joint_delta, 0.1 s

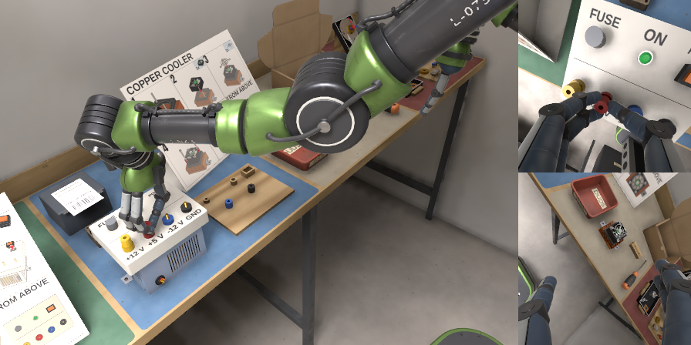R joints -14 -3 117 20 -113 31, 491 -80 217, 57 14 -81, 80 -30 51, 126, tips 0 -75 146, 12 74 147, -12 74 147. L joints 42 38 48 26 -94 74, 537 610 141, -10 20 -97, 43 -87 -22, 4, tips 0 11 144, 12 -12 146, -12 -7 145. Torso joints 826. Base. Camera -64 722 703, 66 -41 -63, -57 -82 -7

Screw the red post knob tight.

R500500499500500500500i500500500m500500500 L499515476468437342496t500480490i500516493m500513494 B500500500
